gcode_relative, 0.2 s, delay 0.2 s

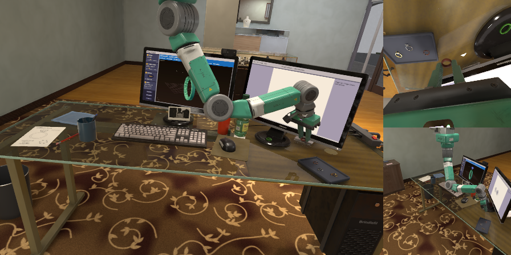R -572 -14 104, -30 -20 -93, 56 -83 0, 23. Base. Camera -103 969 528, 2 -92 -40, -100 -5 7

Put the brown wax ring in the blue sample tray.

G91 G1 X-26.3 Y33.2 Z-2.8 A-0.4 B0.2 C-7.6 S21.7
